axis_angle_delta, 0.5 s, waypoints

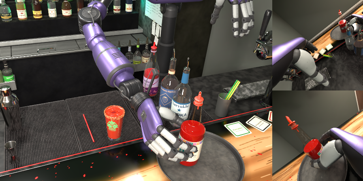R 1098 -464 157, 56 74 -37, 80 -60 1, 83, tips 27 26 218, 37 134 219, 7 137 219, -22 136 213, -48 132 191. L 663 -41 427, 0 0 -100, -100 0 0, 168, tips 26 18 216, 37 -182 218, 7 -183 219, -22 -184 213, -49 -181 180. Camera 1722 -982 865, -77 34 -54, 37 93 5

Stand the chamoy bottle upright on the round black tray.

right position: 0.0 -0.2 0.1; rotation: 0.50 0.80 -0.32 0.3; gripper: 6.7; thumb: -0.2 3.2 -0.6; index: -0.1 -1.7 -0.3; middle: 0.0 -1.1 -0.2; ring: 0.0 -0.2 -0.1; little: 0.0 0.0 0.0
left position: 0.0 -0.1 0.0
